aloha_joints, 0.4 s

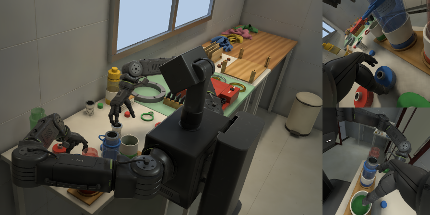R joints 107 57 -98 119 134 -61 -15, 362 -97 1002, -40 9 -91, 23 97 0, 81, tips 13 -8 104, 20 86 105, 5 87 105, -9 34 56, -18 33 50. L joints 91 36 -103 95 120 -52 -55, 478 46 853, 0 0 -100, 18 98 0, 69, tips 13 1 105, 20 -80 105, 5 -80 106, -8 -34 55, -18 -33 50. Torso joints 635. Base. Camera -254 817 1736, 39 -77 -51, -85 -52 13
[1.591, 0.629, -1.800, 1.661, 2.098, -0.911, -0.959, 0.85, 0.013, 0.001, 0.105, 0.020, -0.080, 0.105, 0.005, -0.080, 0.106, -0.008, -0.034, 0.055, -0.018, -0.033, 0.050, 1.870, 0.995, -1.709, 2.079, 2.332, -1.070, -0.266, 1.00, 0.013, -0.008, 0.104, 0.020, 0.086, 0.105, 0.005, 0.087, 0.105, -0.009, 0.034, 0.056, -0.018, 0.033, 0.050, 0.635, 0.000, 0.000, 0.000]

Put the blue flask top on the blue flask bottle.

[1.561, 0.612, -1.849, 1.637, 2.100, -0.855, -1.003, 0.64, 0.013, -0.008, 0.105, 0.020, -0.070, 0.105, 0.005, -0.070, 0.106, -0.008, -0.034, 0.055, -0.018, -0.033, 0.050, 1.807, 0.989, -1.719, 2.003, 2.471, -1.013, -0.133, 1.00, 0.013, -0.008, 0.104, 0.020, 0.087, 0.105, 0.005, 0.087, 0.105, -0.009, 0.034, 0.055, -0.018, 0.033, 0.050, 0.634, 0.000, 0.000, 0.000]
